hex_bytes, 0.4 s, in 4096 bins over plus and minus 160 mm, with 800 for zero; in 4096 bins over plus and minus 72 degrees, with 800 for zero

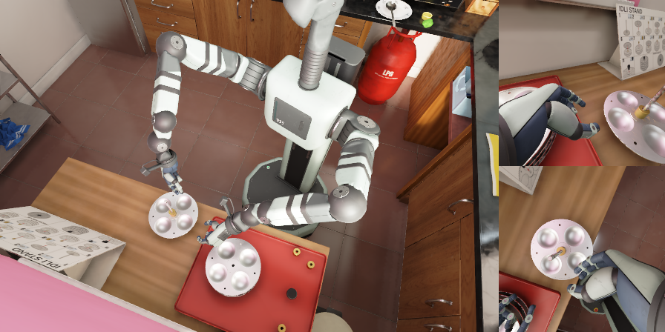R -237 909 419, 49 61 -62, -46 79 41, 20, tips 13 23 104, 20 56 106, 5 55 105, -9 34 55. L -152 959 294, -65 65 40, 43 -12 90, 24, tips 13 -14 104, 13 -65 106, 5 -37 62, -8 -34 55. Base. Camera 1049, 0 87 49, 100 0 0

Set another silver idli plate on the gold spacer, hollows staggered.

6C7577BD17BF8CB83CBFC80080080080080080080080080080080080058B7A03FF8DD80F672B4C800800800800800800800800800800800800800800800
